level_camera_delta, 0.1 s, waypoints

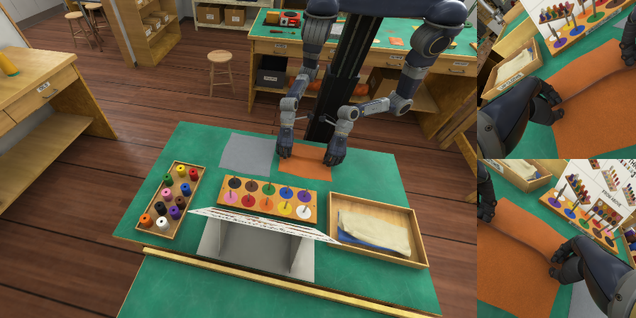R 248 820 715, 11 99 -3, -22 -1 -98, 13, tips 15 34 124, 21 59 125, 4 65 125, -12 60 122, -27 62 109. L 426 819 671, -11 99 2, 22 0 98, 13, tips 15 -34 124, 21 -60 125, 4 -64 126, -13 -60 122, -28 -62 110. Base. Camera 836, 0 77 64, 100 0 0

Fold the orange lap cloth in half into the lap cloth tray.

R501502501503500499488t501514495i500494498m500496499r500498500l500498500 L500501500501500500494t500497500i500502500m500505500r500502500l500502500 B500500500
